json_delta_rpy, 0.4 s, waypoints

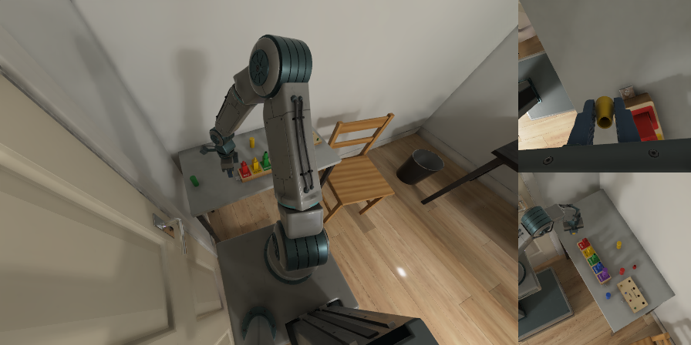R 471 101 106, -7 1 -100, 97 -21 -7, 21. Base. Head -19 55. Camera -8 126 775, 54 -18 -82, -32 -95 0

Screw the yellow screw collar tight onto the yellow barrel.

{"arm": {"position": {"x": 13.4, "y": -43.9, "z": 31.8}, "rotation": {"roll": 0.9, "pitch": 1.8, "yaw": 44.6}, "grip": 0.16}}
